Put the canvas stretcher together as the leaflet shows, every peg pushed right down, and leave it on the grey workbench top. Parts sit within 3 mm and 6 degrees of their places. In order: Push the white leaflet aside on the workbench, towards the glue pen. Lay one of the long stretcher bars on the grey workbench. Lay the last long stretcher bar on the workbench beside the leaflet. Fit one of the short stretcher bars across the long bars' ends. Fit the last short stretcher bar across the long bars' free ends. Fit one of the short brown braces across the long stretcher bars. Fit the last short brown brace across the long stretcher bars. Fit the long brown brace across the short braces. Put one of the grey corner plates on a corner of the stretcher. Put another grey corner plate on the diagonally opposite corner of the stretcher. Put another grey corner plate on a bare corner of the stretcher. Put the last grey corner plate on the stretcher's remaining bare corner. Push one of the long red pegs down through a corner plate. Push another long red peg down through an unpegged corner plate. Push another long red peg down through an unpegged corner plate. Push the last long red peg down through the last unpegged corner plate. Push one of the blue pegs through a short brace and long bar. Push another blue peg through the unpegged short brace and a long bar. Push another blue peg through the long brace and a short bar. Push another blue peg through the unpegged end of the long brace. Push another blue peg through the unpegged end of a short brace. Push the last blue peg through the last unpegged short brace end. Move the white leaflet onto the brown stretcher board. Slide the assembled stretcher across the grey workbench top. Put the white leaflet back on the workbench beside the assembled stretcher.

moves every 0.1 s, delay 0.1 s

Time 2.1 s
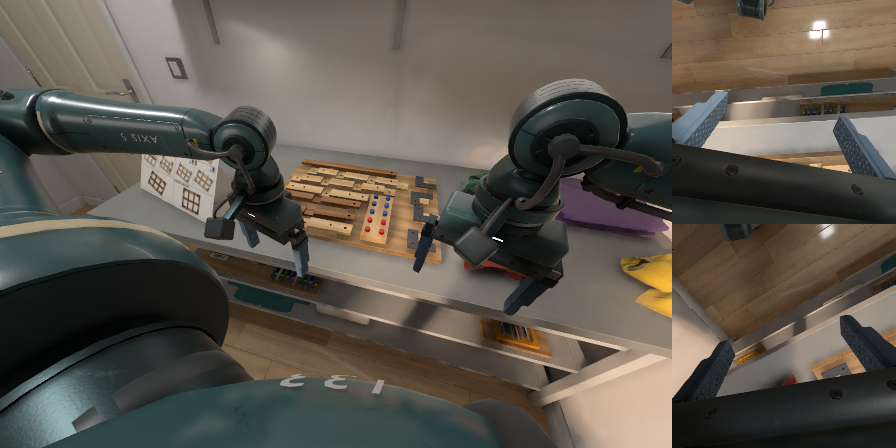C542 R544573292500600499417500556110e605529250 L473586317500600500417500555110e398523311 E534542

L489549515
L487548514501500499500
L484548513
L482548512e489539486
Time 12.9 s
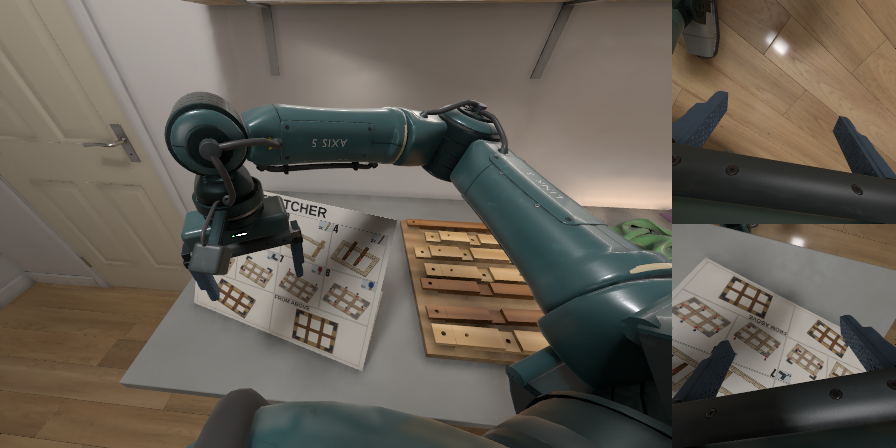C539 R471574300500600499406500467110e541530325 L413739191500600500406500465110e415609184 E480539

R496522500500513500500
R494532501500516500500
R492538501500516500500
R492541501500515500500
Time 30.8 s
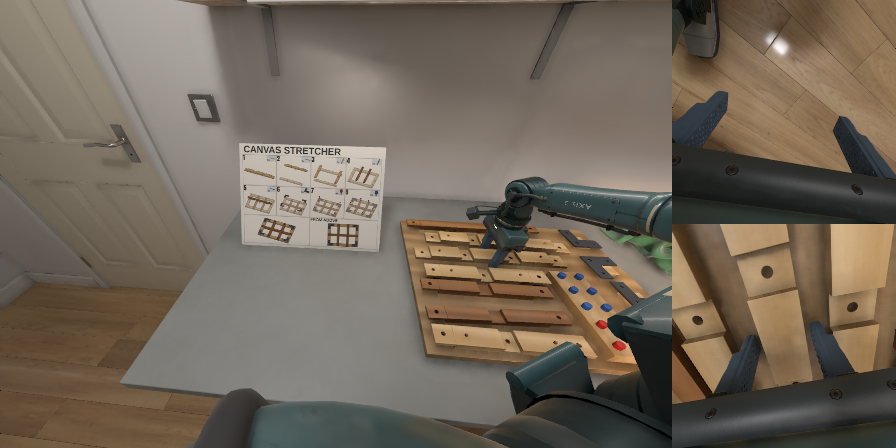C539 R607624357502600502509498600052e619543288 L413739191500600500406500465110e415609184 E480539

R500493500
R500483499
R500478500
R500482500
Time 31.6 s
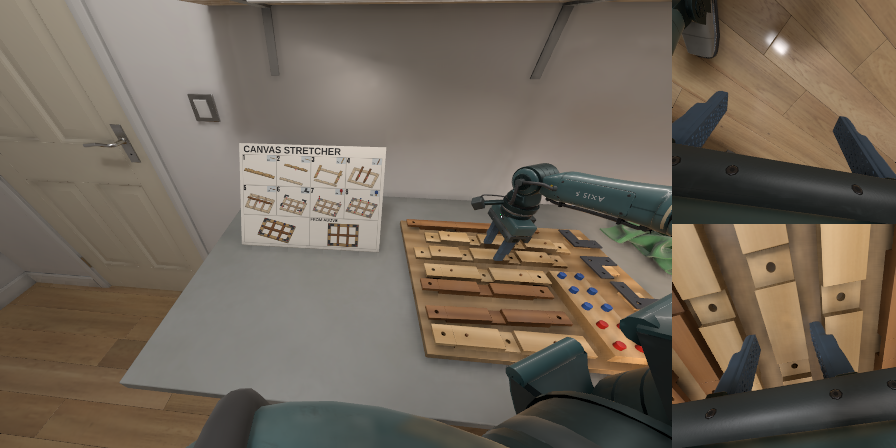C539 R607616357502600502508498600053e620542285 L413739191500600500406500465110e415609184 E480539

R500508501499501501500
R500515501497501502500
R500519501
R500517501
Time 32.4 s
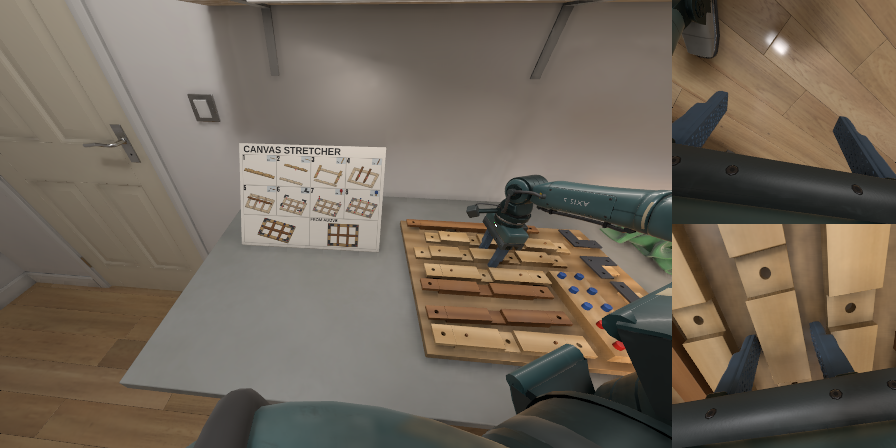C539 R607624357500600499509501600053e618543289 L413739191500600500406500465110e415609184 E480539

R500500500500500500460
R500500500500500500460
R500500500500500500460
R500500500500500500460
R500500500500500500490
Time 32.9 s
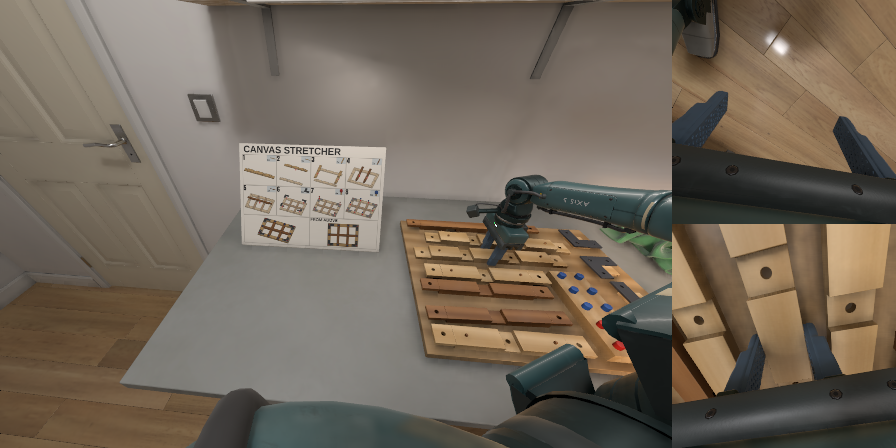C539 R607624357500600499509501600040e618543289 L413739191500600500406500465110e415609184 E480539

R500500500500500500490
R500493500500500500490
R500481500
R490473495
R474473488
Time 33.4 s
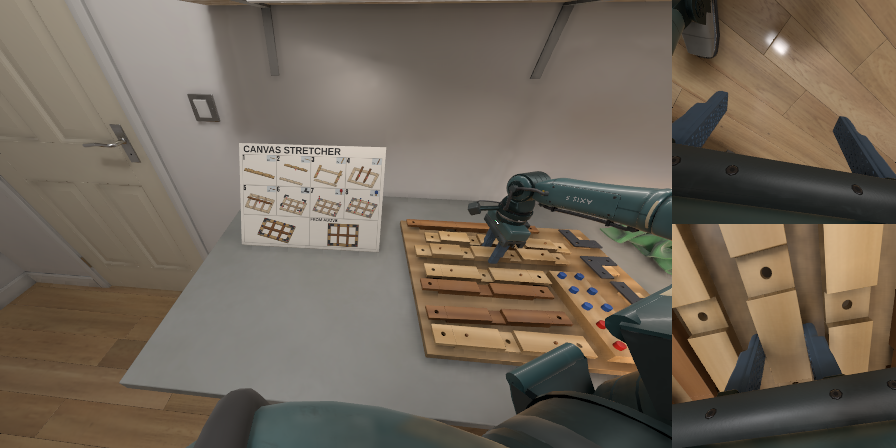C539 R607622357500600499509501600040e619542287 L413739191500600500406500465110e415609184 E480539

R461480482
R455489479
R452496477
R452499477
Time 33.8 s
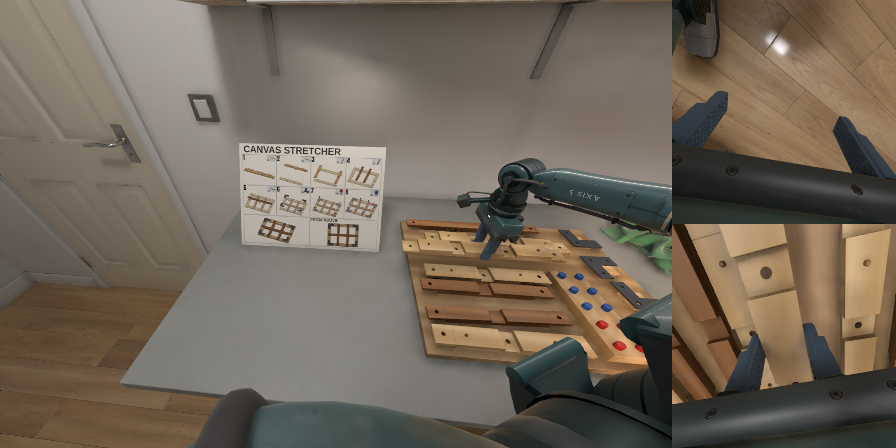C539 R592612351501600499509501600039e621542284 L413739191500600500406500465110e415609184 E480539

R451500477
R450500477
R451500477e492496515
R451500477e489494518 Le500500500
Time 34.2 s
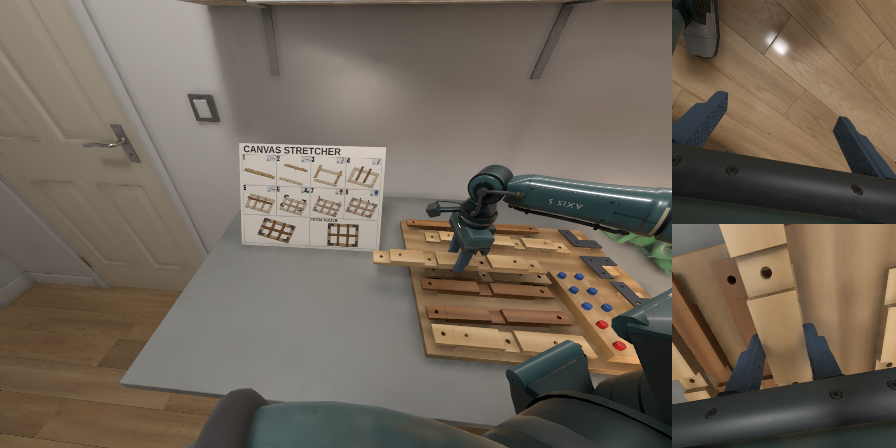C539 R571612341501600499509501600039e620542286 L413739191500600500406500465110e415609184 E480539

R451500477e485494522
R452500477e482496525
R451499477499500501500e477495528
R451499476497500501500
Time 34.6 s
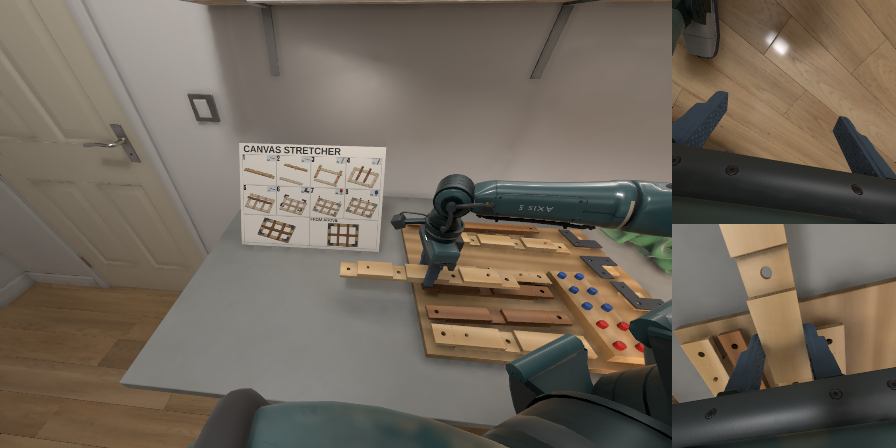C539 R550612331501600499509501600039e613540296 L413739191500600500406500465110e415609184 E480539

R451500475
R451500475
R452500475
R453500474e457496528
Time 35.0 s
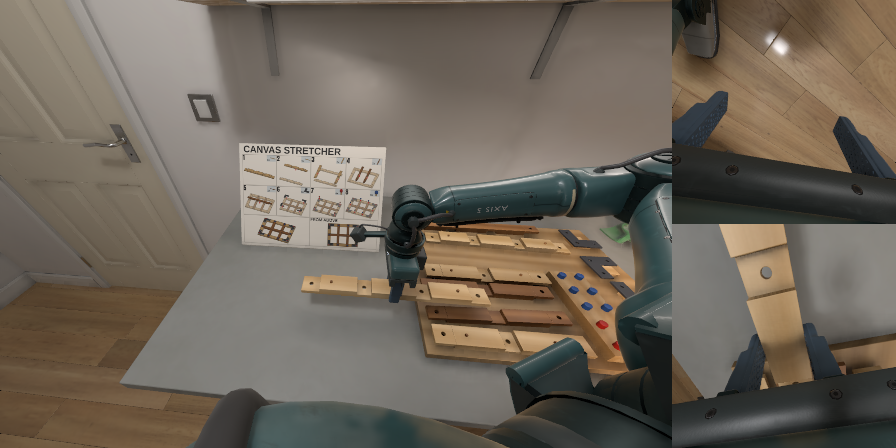C539 R529612320501600496510503599039e600538309 L413739191500600500406500465110e415609184 E480539

R454499473e456497525
R455499472e453498522
R456500470e450500519
R456500468e448501516
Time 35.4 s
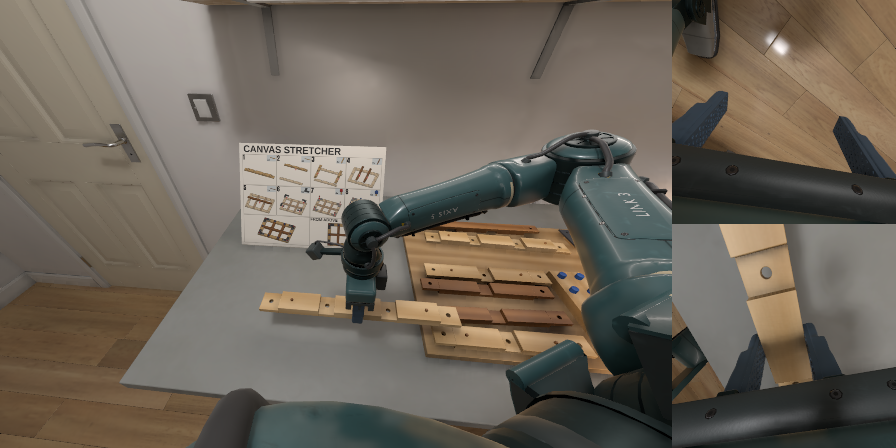C539 R509612309501600497510503599039e580537321 L413739191500600500406500465110e415609184 E480539

R457502467e447504512
R458506468e447506508
R462513471e450511504
R471523477e460516500
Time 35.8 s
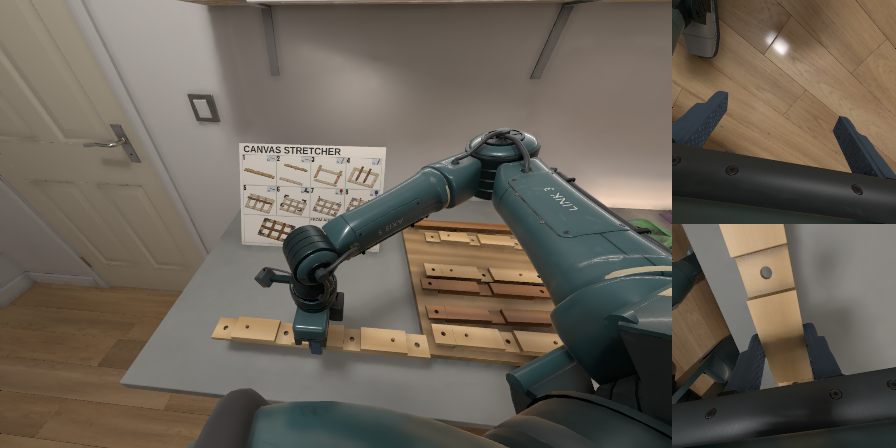C539 R490613295501600497510503599039e556539326 L413739191500600500406500465110e415609184 E480539

R481527485
R492525494500500501500
R498517499
R500508500
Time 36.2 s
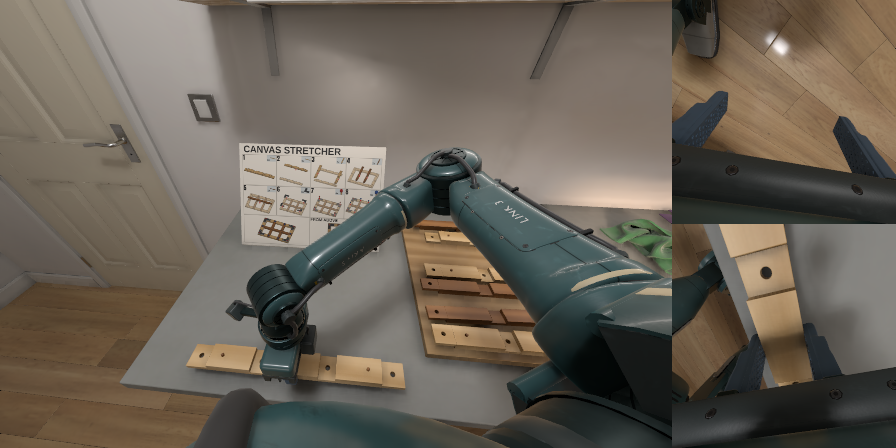C539 R481623288501600497510503599039e543546326 L413739191500600500406500465110e415609184 E480539

R500501501
hold
hold
hold
R500503500502500500500
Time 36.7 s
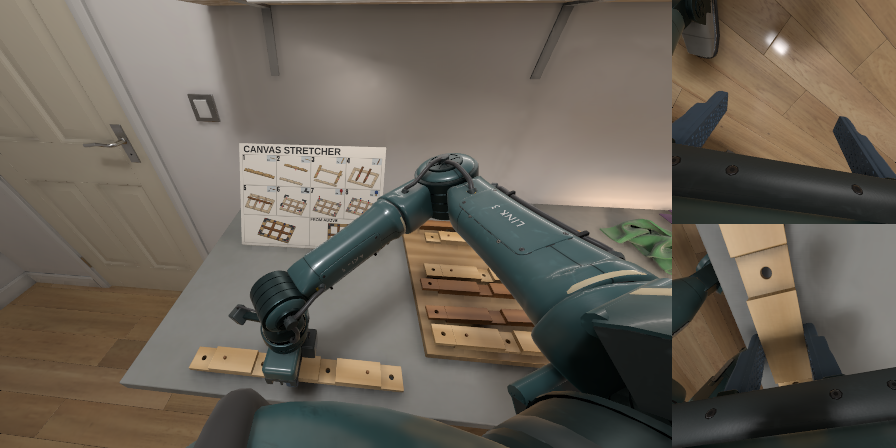C539 R481625288500600496510503599039e543547325 L413739191500600500406500465110e415609184 E480539

R500506500503500499500
R501507500
R500506500501500500500
R500504500
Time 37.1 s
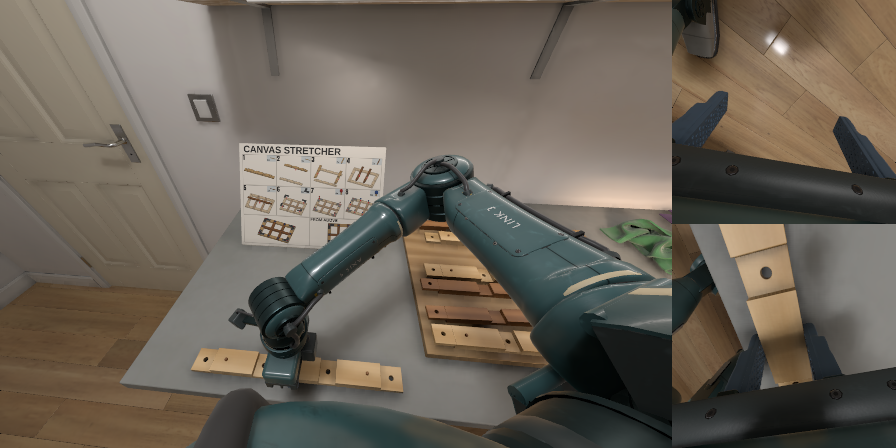C539 R481627289501600499510501600039e542548325 L413739191500600500406500465110e415609184 E480539

hold
hold
R500500500500500500516
hold
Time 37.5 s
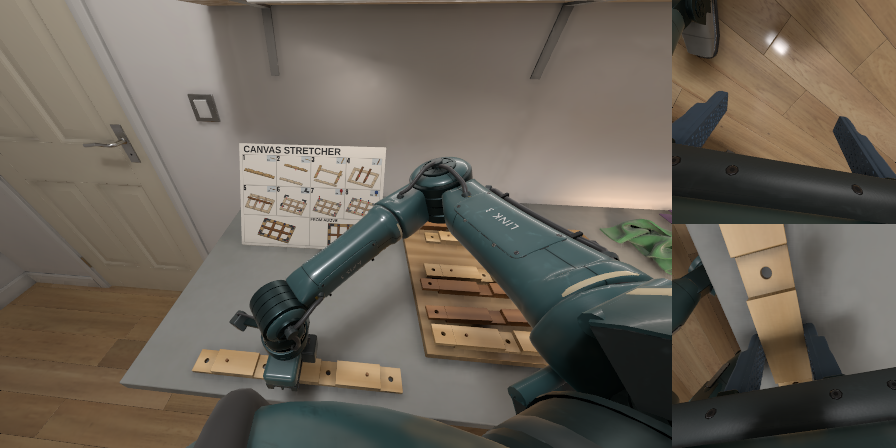C539 R481628289501600500510500600039e542549325 L413739191500600500406500465110e415609184 E480539

hold
hold
R500493500
R500480500
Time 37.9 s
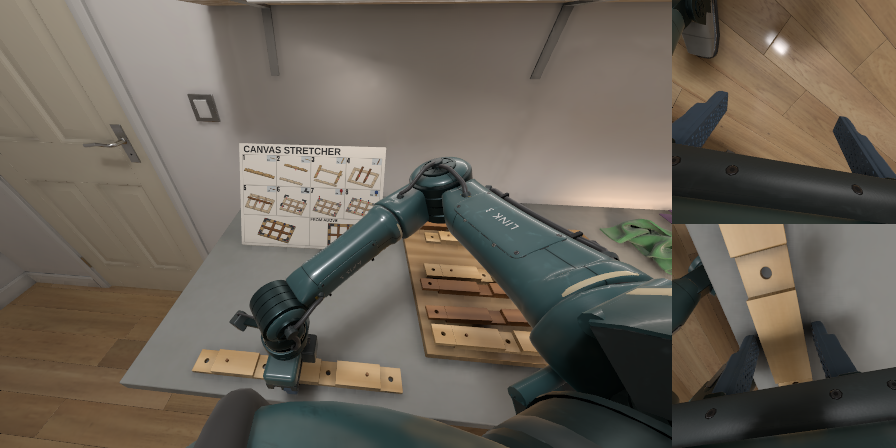C539 R481628289501600500510500600055e542549325 L413739191500600500406500465110e415609184 E480539

R506469504
R517462510
R529465517
R539476524e551480498
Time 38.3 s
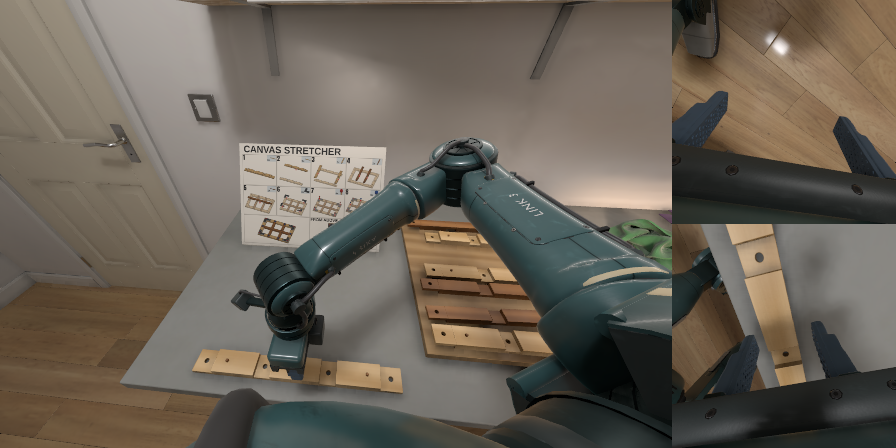C539 R486614291501600500510500600055e547542326 L413739191500600500406500465110e415609184 E480539

R544489527
R546496528
R547499529
R548500529
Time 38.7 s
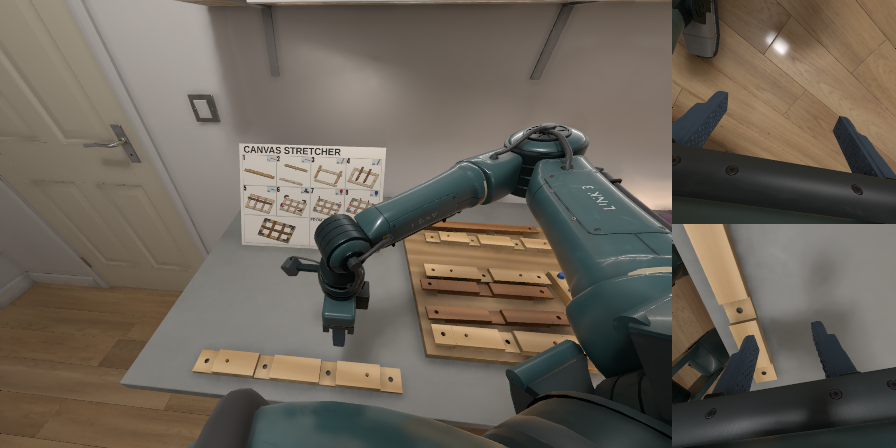C539 R502610301500600499510500600055e572536323 L413739191500600500406500465110e415609184 E480539

R547501528500500499500
R547500529
R547500529e543499470
R548500529
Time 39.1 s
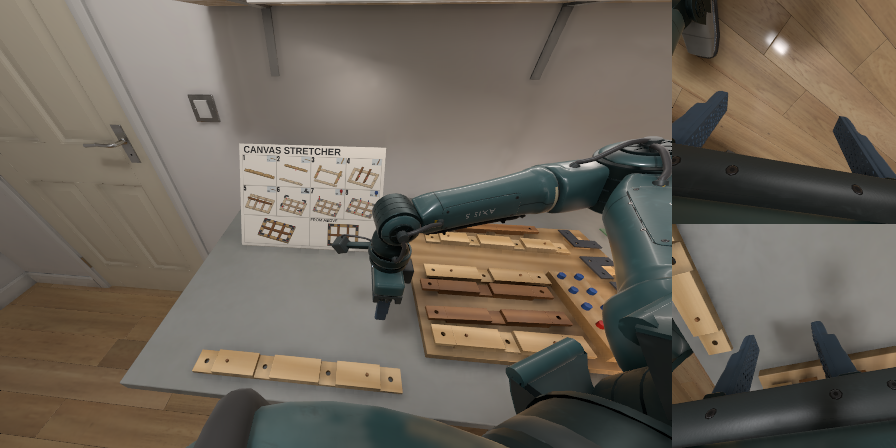C539 R525610315501600499510501600055e595537313 L413739191500600500406500465110e415609184 E480539

R547500529500501500500
R547500529500503500500
R546500529500504500500
R547500529
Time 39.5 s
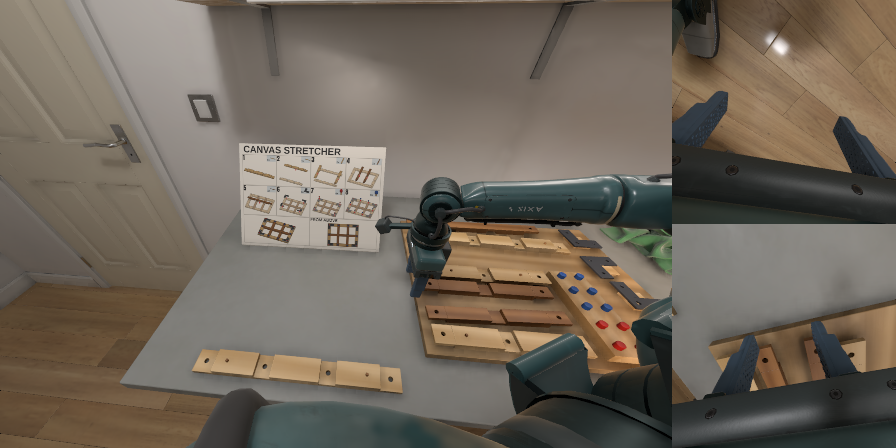C539 R546610327500600499512501599055e611539298 L413739191500600500406500465110e415609184 E480539

R547500528
R546500528
R547500529
R547500529
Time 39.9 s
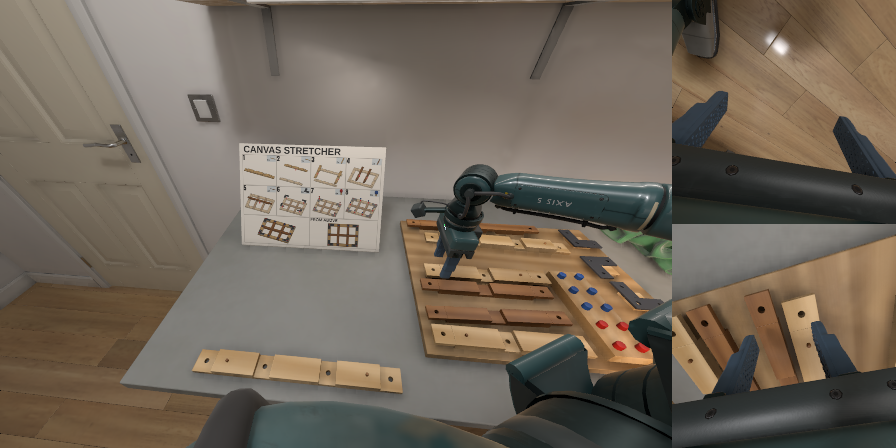C539 R566610340500600499514501599055e618541289 L413739191500600500406500465110e415609184 E480539

R546500528
R547500529
R546500529
R546500529
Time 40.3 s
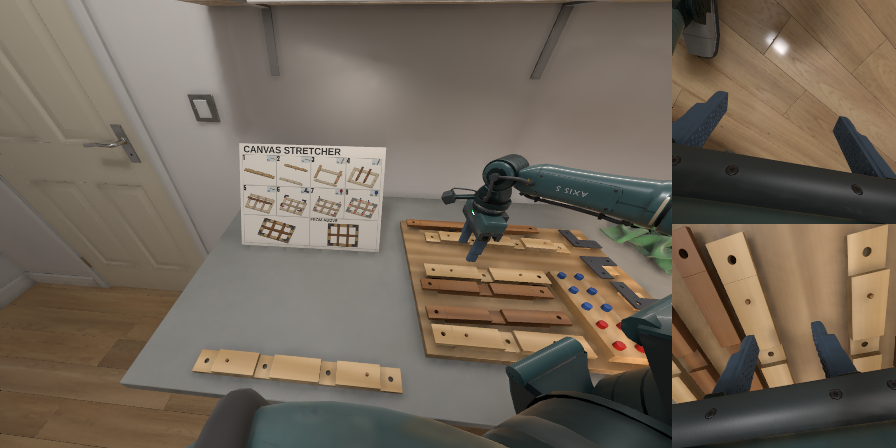C539 R587610352499600499514501599055e620541286 L413739191500600500406500465110e415609184 E480539

R546501529e492497512
R546501529e490495516 Le500500500
R544502529
R541504526
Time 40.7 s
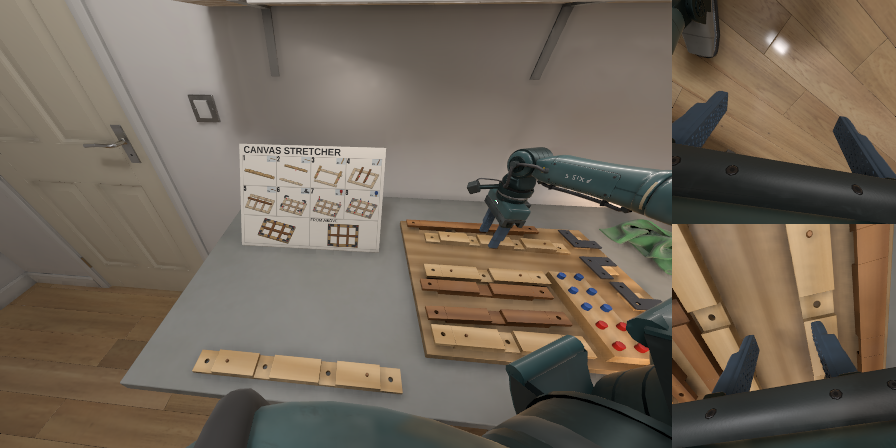C539 R607610364499600499514501599055e617540291 L413739191500600500406500465110e415609184 E480539

R532508520
R519513513
R508512507
hold
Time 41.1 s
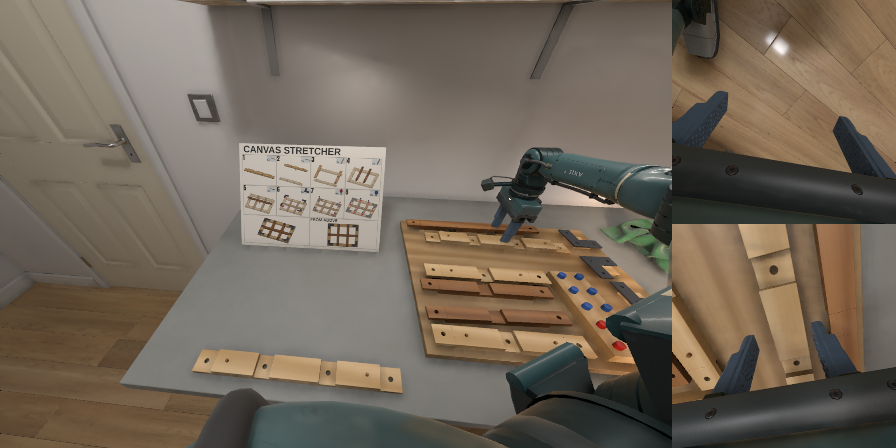C539 R619614371500600499514501599055e611542299 L413739191500600500406500465110e415609184 E480539

R500501501
hold
hold
R500509500
R500518500
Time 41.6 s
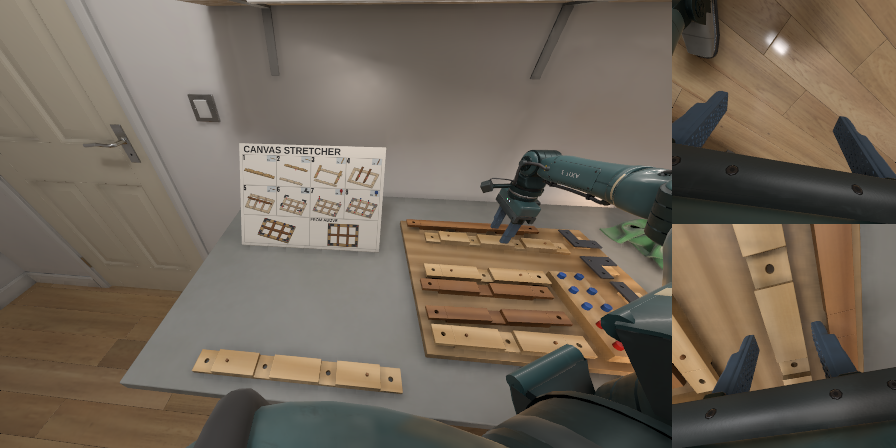C539 R619615372500600499514501599055e610542300 L413739191500600500406500465110e415609184 E480539

R500522500
R500519500
R500512500
R500504500
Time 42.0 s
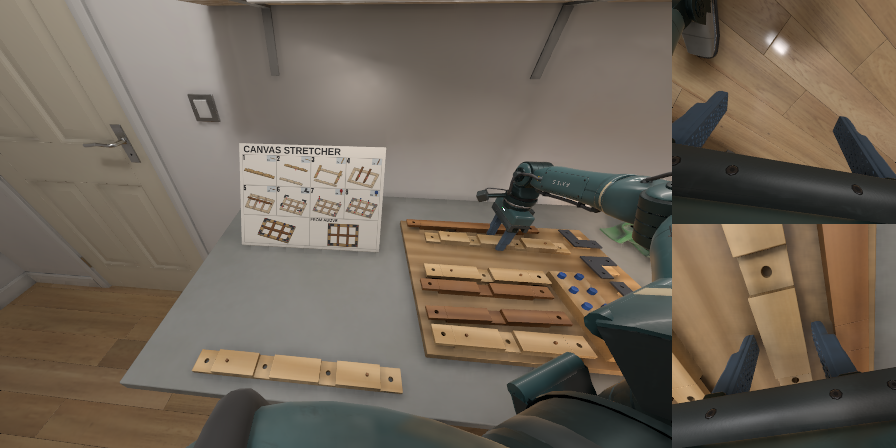C539 R619623372500600499514501599055e608545301 L413739191500600500406500465110e415609184 E480539

hold
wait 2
R500500500500500500460
R500500500500500500460
R500500500500500500460
